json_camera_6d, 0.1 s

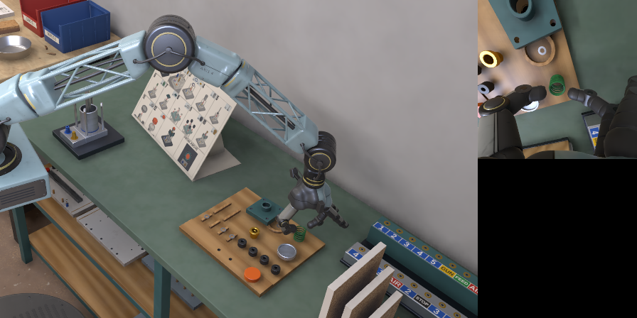R 178 198 1628, -10 78 62, 92 -16 36, 36, tips 0 -31 158, 30 125 157, 0 28 160, -30 123 158. Camera 1187, 10 -78 -61
{"arm": {"position": [0.178, 0.198, 1.628], "rotation": [-0.382, -0.603, 0.700, 0.918, -0.163, 0.361], "gripper": 0.036, "thumb": [0.000, -0.031, 0.158], "index": [0.030, 0.125, 0.157], "middle": [0.000, 0.028, 0.160], "ring": [-0.030, 0.123, 0.158]}}

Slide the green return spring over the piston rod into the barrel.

{"arm": {"position": [0.178, 0.199, 1.628], "rotation": [-0.383, -0.603, 0.700, 0.918, -0.163, 0.361], "gripper": 0.033, "thumb": [0.000, -0.029, 0.158], "index": [0.030, 0.125, 0.157], "middle": [0.000, 0.026, 0.160], "ring": [-0.030, 0.124, 0.157]}}
